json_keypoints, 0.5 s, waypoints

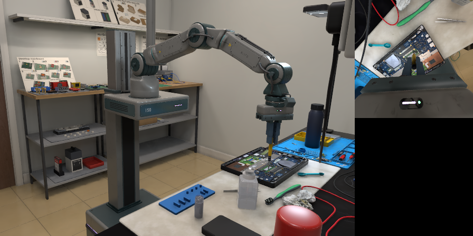R 753 6 135, 1 0 -100, -53 -85 -1, 10. Base. Camera 1150 -848 409, -69 69 -23, 70 71 2
{"arm": {"points": [751.6, 5.3, 254.8, 761.3, 18.4, 134.9, 745.3, -7.4, 134.7]}, "base": [0.0, 0.0, 0.000]}

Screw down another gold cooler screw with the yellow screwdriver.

{"arm": {"points": [751.7, 4.7, 248.8, 758.7, 13.6, 128.9, 748.1, -3.4, 128.7]}}
